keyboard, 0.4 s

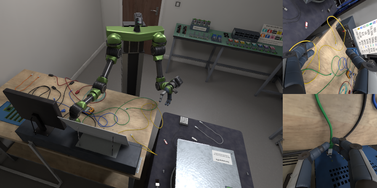R -407 1215 745, 29 95 -14, 96 -29 2, 5, tips 0 -9 143, 12 12 146, -12 13 147. L 275 1008 929, -33 64 -70, -70 -66 -27, 84, tips 0 51 145, 12 -50 147, -12 -50 147. Base. Camera 2107, 6 70 71, 100 -8 0

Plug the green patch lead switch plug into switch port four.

R> a2 f3 w3 k8 q7 j1 x5 thumb 0 -6 4 index 0 5 2 middle 0 3 2
